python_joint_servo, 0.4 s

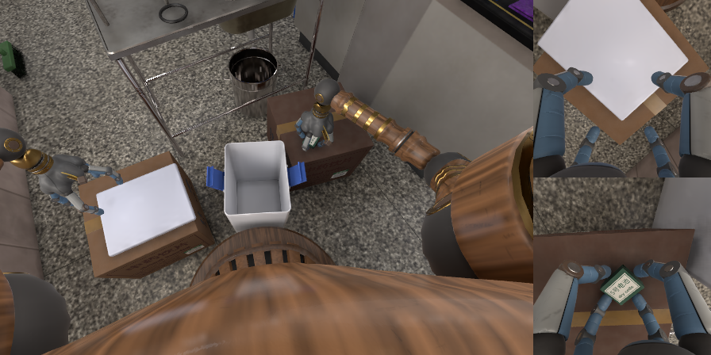R joints 65 47 -98 95 46 -87 -13, 612 -305 348, 0 0 -100, 68 74 0, 62, tips 0 -40 179, 41 0 179, 0 41 179, -42 0 179. L joints 91 70 -108 106 78 -81 33, 478 509 458, -10 -17 -98, -96 -25 14, 139, tips 0 80 179, 79 0 179, 0 -79 179, -79 0 179. Torso joints 13. Camera 92 -10 1233, 39 -7 -92, -18 -98 0
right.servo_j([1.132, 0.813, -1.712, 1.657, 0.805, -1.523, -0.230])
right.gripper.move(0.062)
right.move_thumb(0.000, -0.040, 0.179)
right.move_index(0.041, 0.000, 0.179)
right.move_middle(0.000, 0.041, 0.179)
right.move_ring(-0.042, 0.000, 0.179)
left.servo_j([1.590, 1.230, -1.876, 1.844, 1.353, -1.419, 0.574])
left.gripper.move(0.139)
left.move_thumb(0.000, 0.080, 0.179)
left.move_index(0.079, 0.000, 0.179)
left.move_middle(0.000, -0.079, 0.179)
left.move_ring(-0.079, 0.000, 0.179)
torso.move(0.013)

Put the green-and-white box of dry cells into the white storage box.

right.servo_j([1.132, 0.813, -1.713, 1.656, 0.804, -1.523, -0.230])
right.gripper.move(0.036)
right.move_thumb(0.000, -0.029, 0.175)
right.move_index(0.025, 0.000, 0.173)
right.move_middle(0.000, 0.025, 0.173)
right.move_ring(-0.026, 0.000, 0.173)
left.gripper.move(0.140)
left.move_index(0.080, 0.000, 0.179)
left.move_middle(0.000, -0.080, 0.179)
left.move_ring(-0.080, 0.000, 0.179)
